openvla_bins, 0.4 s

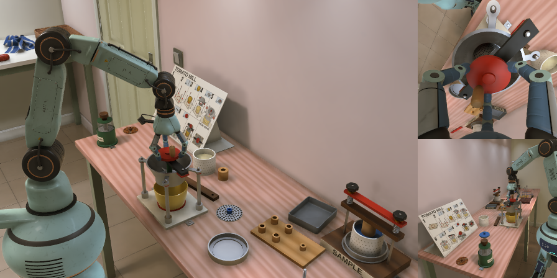R -140 48 1574, 1 87 49, 72 -35 60, 70, tips 0 -41 146, 39 22 146, -37 22 145. Base. Camera 1043, 0 -87 -49

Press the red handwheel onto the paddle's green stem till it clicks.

128 122 125 128 128 128 145 128 107 132 152 142 134 105 142 134 128 128 128
